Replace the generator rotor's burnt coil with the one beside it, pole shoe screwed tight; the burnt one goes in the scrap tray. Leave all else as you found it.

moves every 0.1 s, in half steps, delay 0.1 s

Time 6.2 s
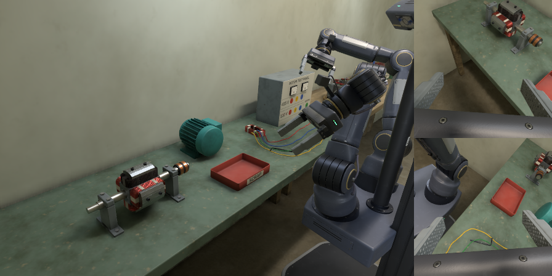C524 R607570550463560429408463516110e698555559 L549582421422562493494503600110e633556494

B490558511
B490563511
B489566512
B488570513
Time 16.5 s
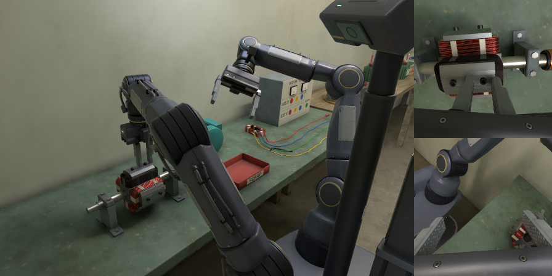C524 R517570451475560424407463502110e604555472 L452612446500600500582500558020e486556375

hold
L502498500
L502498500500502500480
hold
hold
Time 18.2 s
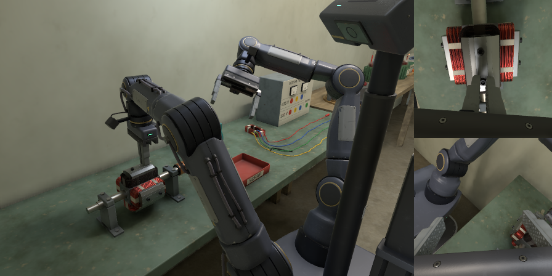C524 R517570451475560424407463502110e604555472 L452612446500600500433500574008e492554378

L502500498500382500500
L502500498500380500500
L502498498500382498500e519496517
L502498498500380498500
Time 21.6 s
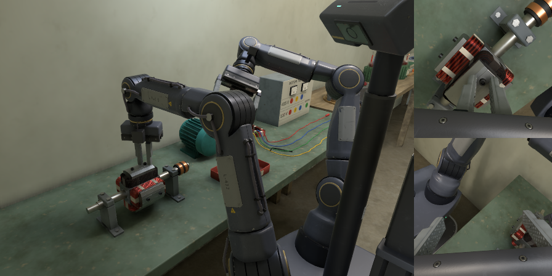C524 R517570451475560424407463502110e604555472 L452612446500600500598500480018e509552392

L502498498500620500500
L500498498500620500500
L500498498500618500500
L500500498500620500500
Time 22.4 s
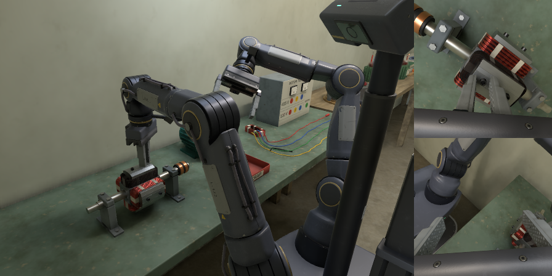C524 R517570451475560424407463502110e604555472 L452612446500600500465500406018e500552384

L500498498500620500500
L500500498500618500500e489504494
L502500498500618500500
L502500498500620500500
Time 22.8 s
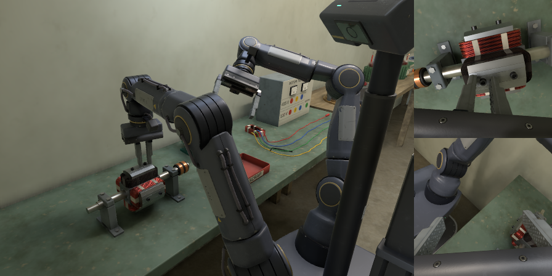C524 R517570451475560424407463502110e604555472 L452612446500600500407500464018e497552381

L502498498500618500500
L500498498500618500500
L500498498500620500500
L500500498500622500500
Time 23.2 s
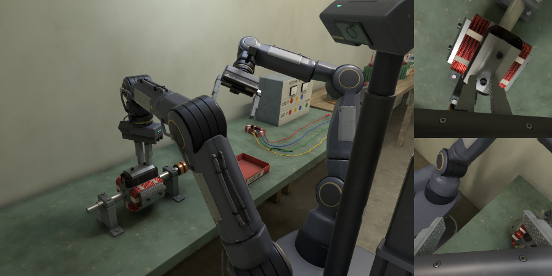C524 R517570451475560424407463502110e604555472 L452612446500600500412500547018e494553379

L502500498500620500500
L502498498502618500500
L500498500502620500500
L500498500500622500500
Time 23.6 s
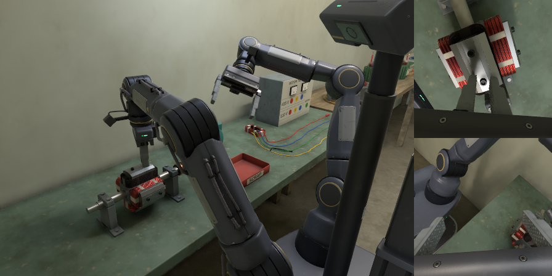C524 R517570451475560424407463502110e604555472 L452612446500600500477500597018e491554377

L502500498500618502500
L502500498500618500500
L500498498500612500482e492502497
L500498498500570500500
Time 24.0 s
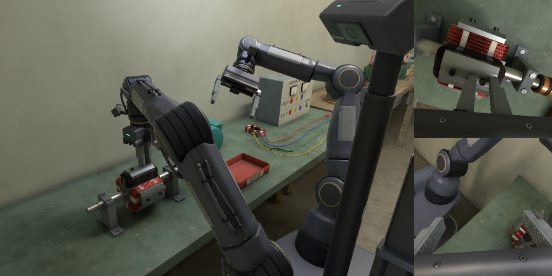C524 R517570451475560424407463502110e604555472 L452612446500600500560500580018e487556376

L502498498502528500500
hold
L502500498500500500500
hold
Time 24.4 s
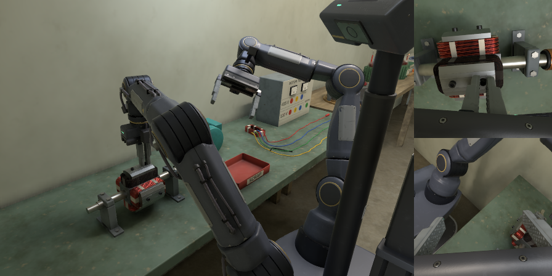C524 R517570451475560424407463502110e604555472 L452612446500600501582500557008e487555375

L502500498500492500500
L502500498500452500500
L502500498500408500500
L502500498500384500500
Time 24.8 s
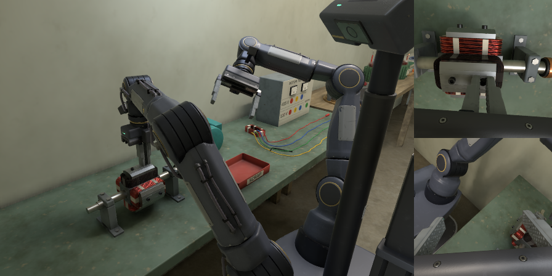C524 R517570451475560424407463502110e604554472 L452612446500600500568500574008e488555376

L502500498500380500500
L502500498500380498500
L502500498500382498500
L502498498500380500500
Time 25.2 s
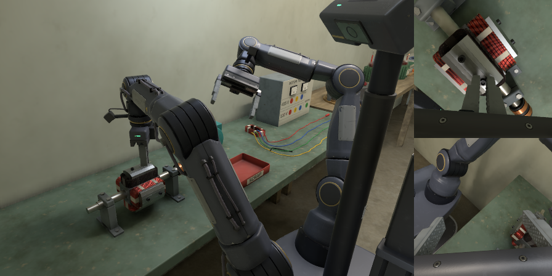C524 R517570451475560424407463502110e604555472 L452612446500600501489499599008e490554377

L502498498500378500500
L502498498500380500500
L502498498500380500500
L502498498500380498500
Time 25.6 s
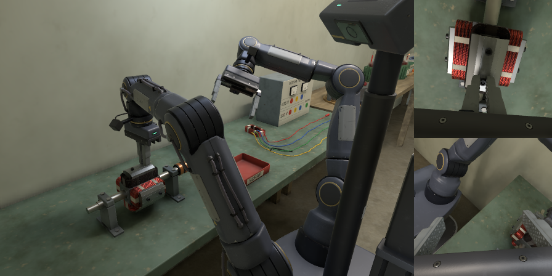C524 R517570451475560424407463502110e604555472 L452612446500600501418499557008e493553378

L502498498500380498500
L502498498500380498500e519498517
L502498498498382500500
L502498498498380500500
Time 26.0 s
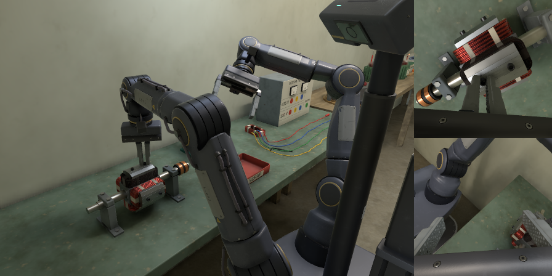C524 R517570451475560424407463502110e604555472 L452612446500600501403500475008e496552381

L502498498500380500500
L502498498500378500500
L502498498500380500500
L502498498500382500500
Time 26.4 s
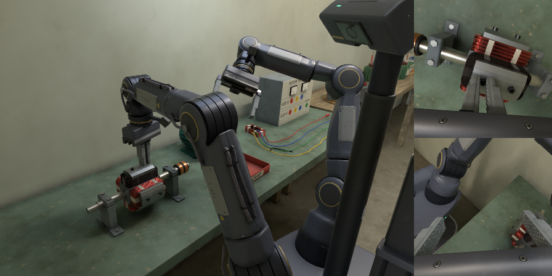C524 R517570451475560424407463502110e604555472 L452612446500600500457500410008e500552384

L502498498500382500500
L502498498500380500500
L502498498500382500500
L502498498500382500500e525500522
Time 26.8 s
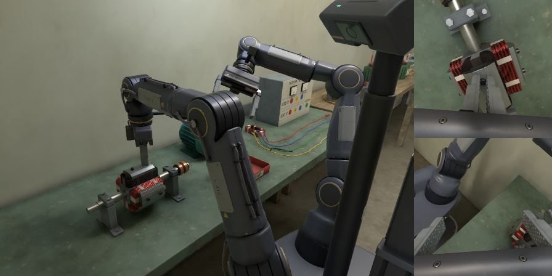C524 R517570451475560424407463502110e604555472 L452612446500600500539500408008e503552386

L502498498500380500500
L502498498500378500500
L502498498500380500500
L502498498500380500500
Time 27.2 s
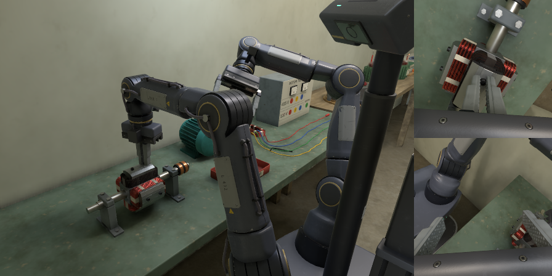C524 R517570451475560424407463502110e604555472 L452612446500600500595500470008e508552391

L502498498500382500500
L502498498500380500500
L502498498500388500510
L502498498500430500509
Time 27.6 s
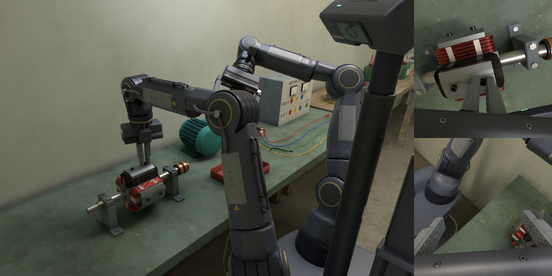C524 R517570451475560424407463502110e604555472 L452612446500600500586500551008e512553396

L502498498500472500500
L502498498500496500500
hold
hold
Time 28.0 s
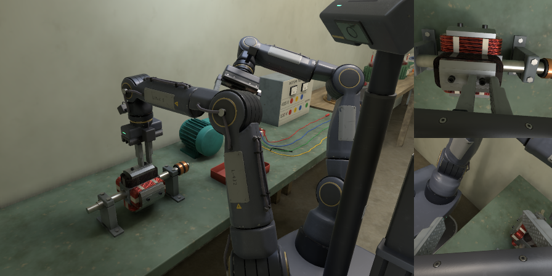C524 R517570451475560424407463502110e604555472 L452612446500600500572499569017e514553398

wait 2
L500500498500548500500
L500500498500596500500
L498498498500618500500e481494479
L500498498502620500500
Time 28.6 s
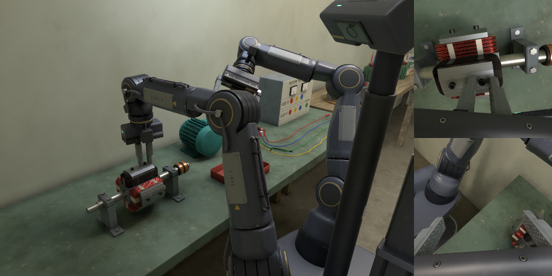C524 R517570451475560424407463502110e604555472 L452612446500600500591500542017e512553396

L502500498500620500500
L500500498500618500500
L500498498500620500500
L500498498502618500500
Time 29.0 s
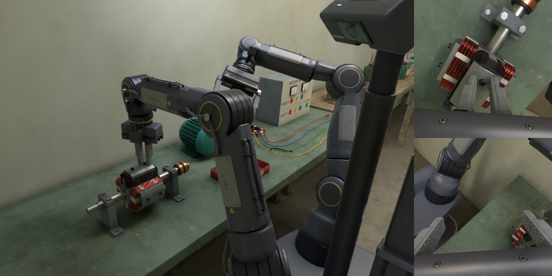C524 R517570451475560424407463502110e604554472 L452612446500600500591500459017e508552391

L502498498502620500500
L500498498500618500500
L500500498500618500500
L500500498500620500500
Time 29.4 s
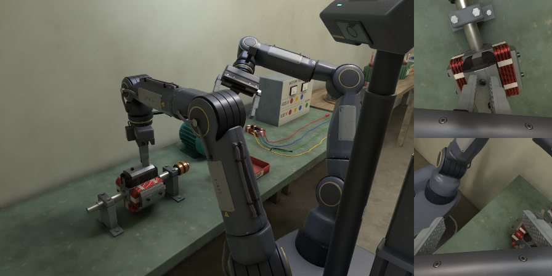C524 R517570451475560424407463502110e604554472 L452612446500600500529500404017e503551386

L502498498500620500500
L502498498500618500500
L502500498502620500500
L500500498502620500500e487504492
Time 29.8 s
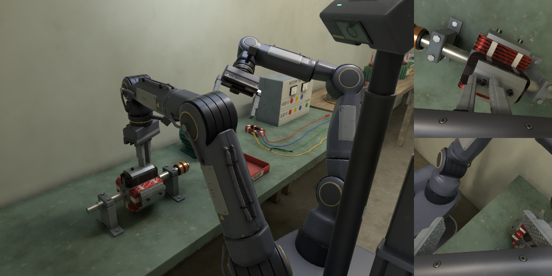C524 R517570451475560424407463502110e604554472 L452612446500600500447500415017e499552383

L500498498500618500500
L502498500500620502500
L502500498500618502500
L502500498500622500500
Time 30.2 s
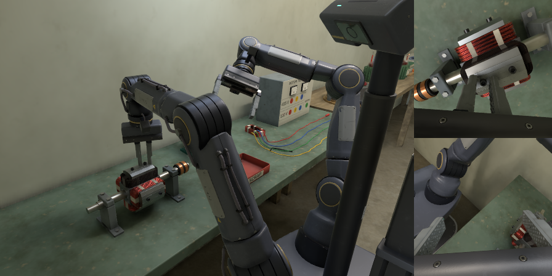C524 R517570451475560424407463502110e604555472 L452612446500600500401500484017e496552381

L500498498500620500500
L500498498500620500500
L500498498500618500500
L500500498500618500500
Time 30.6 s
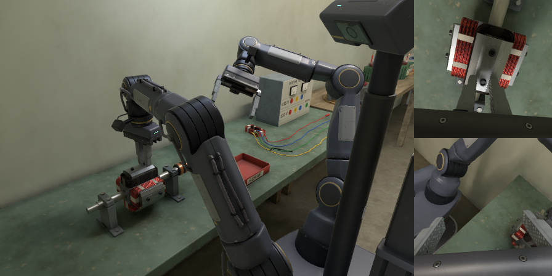C524 R517570451475560424407463502110e604555472 L452612446500600500424500565017e493553379

L502500500500622500500
L502498498502620500500
L502498498502620500500
L500498498500620500500
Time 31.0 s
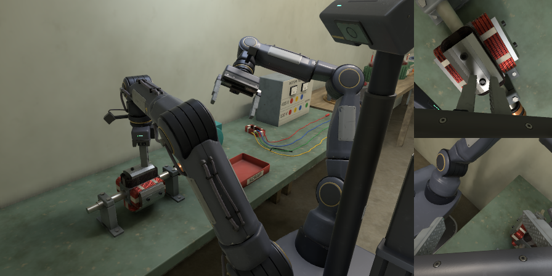C524 R517570451475560424407463502110e604555472 L452612446500600500499500600017e490555377

L500500498500620500500e490504498
L500500498500610500483
L502498498502574500500
L502498498500530500500
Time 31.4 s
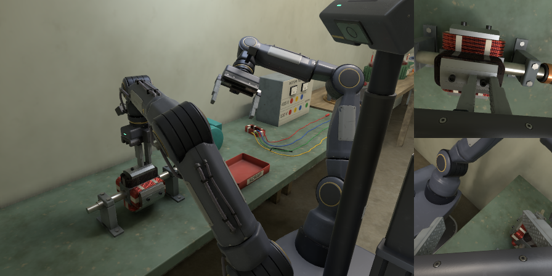C524 R517570451475560424407463502110e604555472 L452612446500600500574500568017e487555376

hold
hold
hold
L502500500502492500500
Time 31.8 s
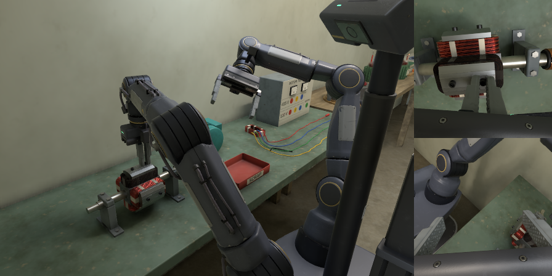C524 R517570451475560424407463502110e604555472 L452612446500600500582500557009e487556375

L502498500500452500500
L502498500500408500500
L500498500500386500500
L500498500500380500500
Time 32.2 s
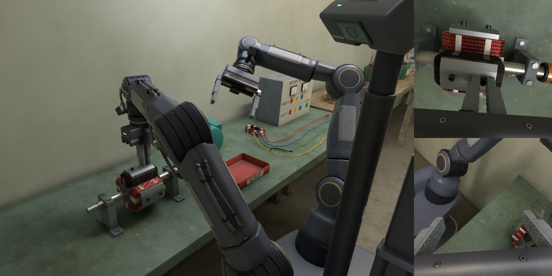C524 R517570451475560424407463502110e604555472 L452612446501600500559500580009e488555376

L500498498500378500500
L500498498500380502500
L500498498500382502500
L500498498500380500500
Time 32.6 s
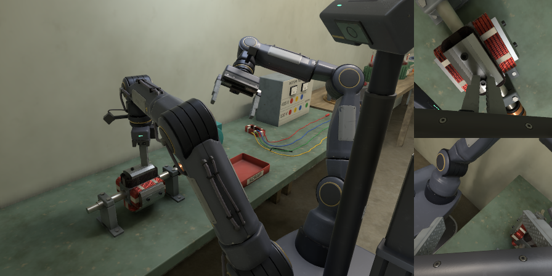C524 R517570451475560424407463502110e604555472 L452612446500600500478500598009e491554377

L500498498500380500500
L500498498500380500500
L500498498500380500500
L500498498500380500500e520496515
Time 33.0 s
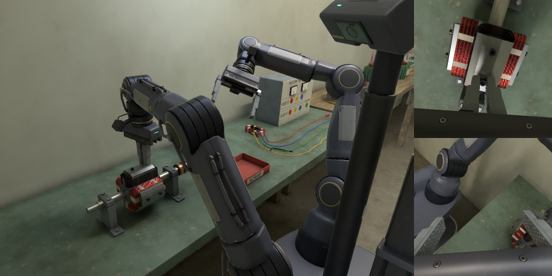C524 R517570451475560424407463502110e604555472 L452612446500600500412500548008e493553379

L502498498500378500500
L502498498500382500500
L502498498500382498500
L502498498500382498500
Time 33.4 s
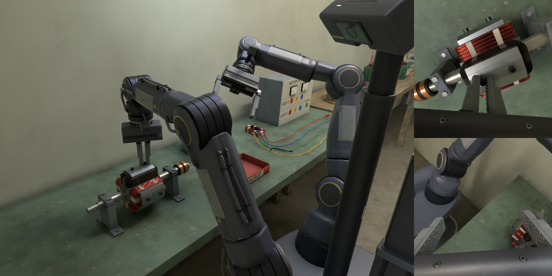C524 R517570451475560424407463502110e604555472 L452612446500600500407500464008e497552381

L502498498500382498500
L502498498500378500500
L502498498500380500500
L502498498500380500500
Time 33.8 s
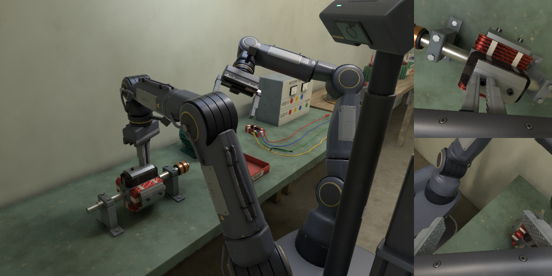C524 R517570451475560424407463502110e604555472 L452612446500600500465500406008e500552384

L502498498500382498500e523500522
L502498498500378498500
L502498498500380500500
L502498498500382500500
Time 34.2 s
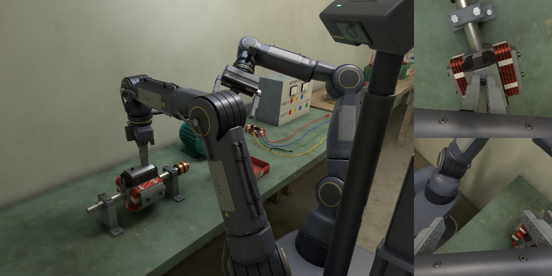C524 R517570451475560424407463502110e604555472 L452612446500600500549500413008e505551388

L502498498500382500500
L502498500500378500500
L502498500500378500500
L502498500500380500500
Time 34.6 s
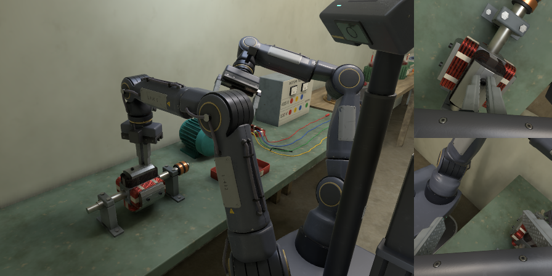C524 R517570451475560424407463502110e604555472 L452612446500600500598500479008e509552392

L502498500500382500500
L502498500500390500510
L502498500500430500509
L502498500500472500500
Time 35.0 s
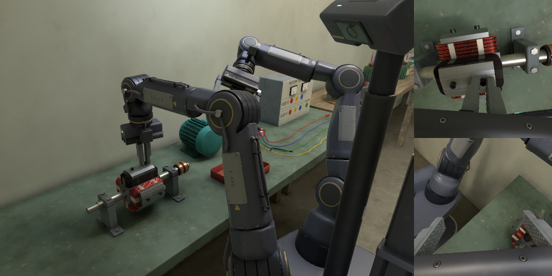C524 R517570451475560424407463502110e604555472 L452612446500600500581500559008e513553397

hold
L500498498
hold
hold
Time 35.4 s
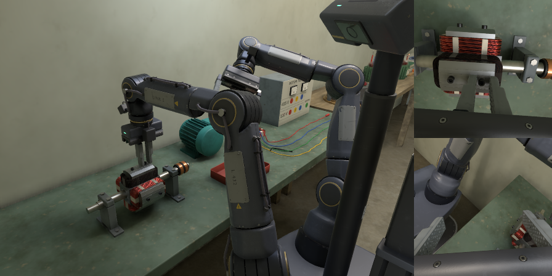C524 R517570451475560424407463502110e604555472 L452612446500600500573500569017e514553398

hold
L500500498500548500500
L500500498500594500500
L500498498500618500500
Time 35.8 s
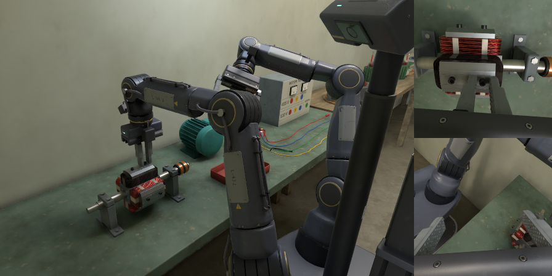C524 R517570451475560424407463502110e604555472 L452612446500600500580500560017e513553397

L502498498502620500500
L502498498502620500500e481496481
L500498498500618500500
L500498498500620500500
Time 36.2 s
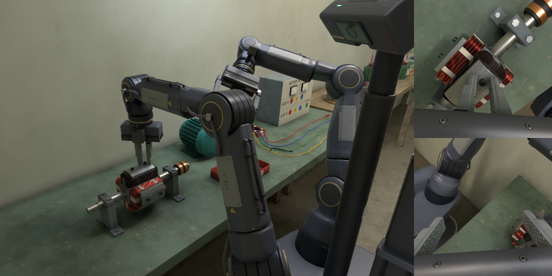C524 R517570451475560424407463502110e604555472 L452612446500600500598500480017e509552391

L500498498500622500500
L502500498500620500500
L502500498500618500500
L500500498500620500500
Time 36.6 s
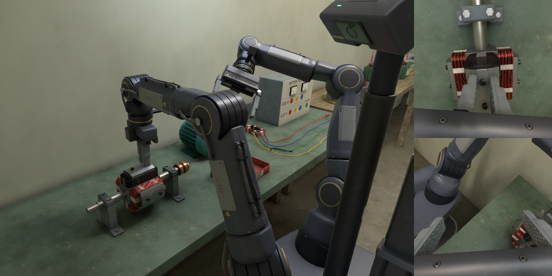C524 R517570451475560424407463502110e604555472 L452612446500600500549500413017e504552387

L500498498502618500500
L500498498502622500500
L502498498500622500500
L502498498500622500500
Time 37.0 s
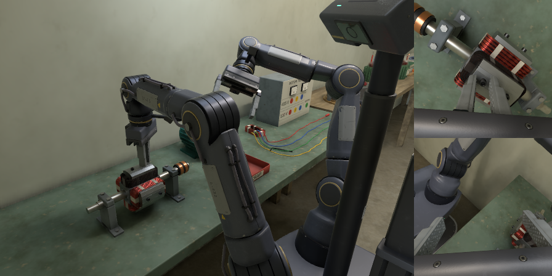C524 R517570451475560424407463502110e604555472 L452612446500600501466501406017e500552384

L500498498500618500500
L500500498500620500500
L502500500500620500500
L502498498500618500500e491502494
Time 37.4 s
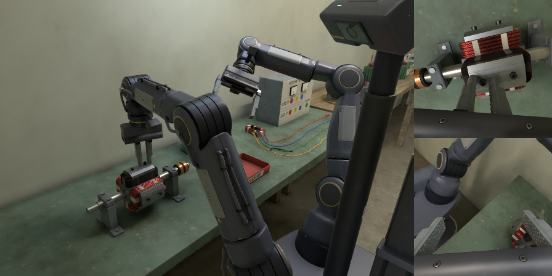C524 R517570451475560424407463502110e604555472 L452612446500600500406500465017e496552381

L500498498500620502500
L500498498502620500500
L502500498500618500500
L500498498500620500500
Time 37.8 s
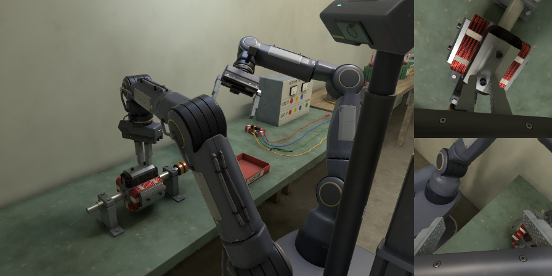C524 R517570451475560424407463502110e604555472 L452612446500600500412500547017e494553379

L502498498500618500500
L500498498502618500500
L502500498502618500500
L502500500500618500500
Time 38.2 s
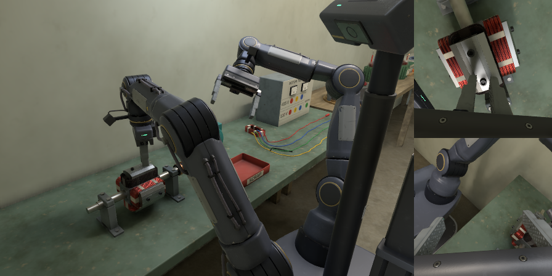C524 R517570451475560424407463502110e604555472 L452612446500600500479500598017e490554377

L500498500500620502500
L500498498500618500500
L503498496500612500482
L502500498500572500500
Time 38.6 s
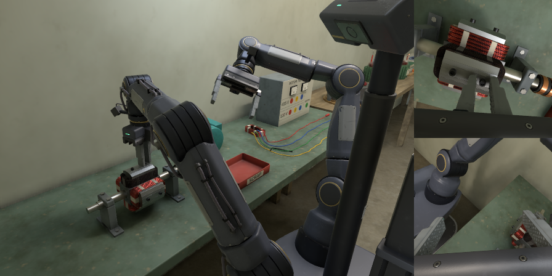C524 R517570451475560424407463502110e604555472 L452612446500600500559500580017e487555376

L502498500502528500500
hold
L502498500500492500500
L502498500500452500500
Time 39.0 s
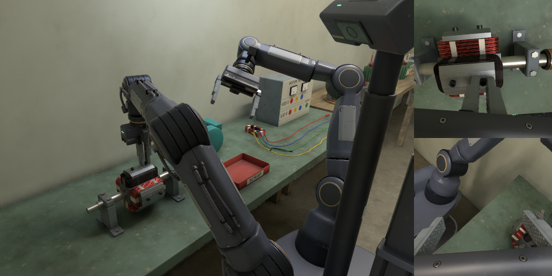C524 R517570451475560424407463502110e604555472 L452612446500600500582500557009e486556375

L502498500500408500500
L502498500502384500500e519492509
L500498498500382500500
L500498498500382500500
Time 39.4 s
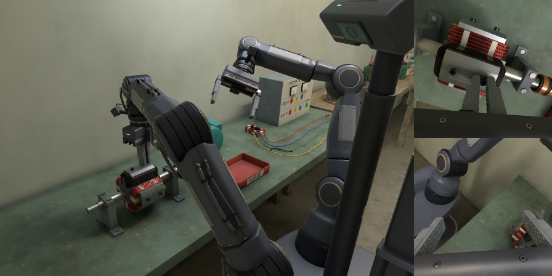C524 R517570451475560424407463502110e604555472 L452612446500600500541500591009e488555376

L500498498500380500500
L500498498500380500500
L500498498500380500500
L500498498500380500500
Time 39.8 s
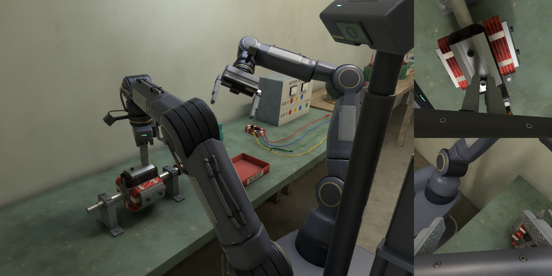C524 R517570451475560424407463502110e604555472 L452612446500600500458500591009e491554378

L500498498500382500500
L502498498500380500500
L502498498500380500500
L502498498498378500500e519496517
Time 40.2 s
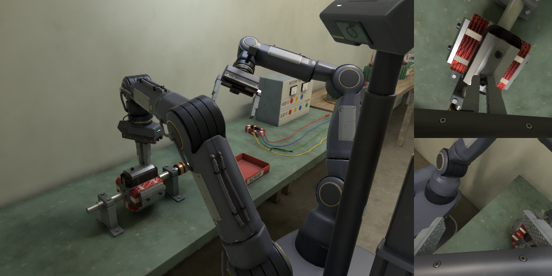C524 R517570451475560424407463502110e604555472 L452612446500600501404500528009e494553379

L502498498500380500500
L502498498500382500500
L502498498500382498500
L502498498500378498500
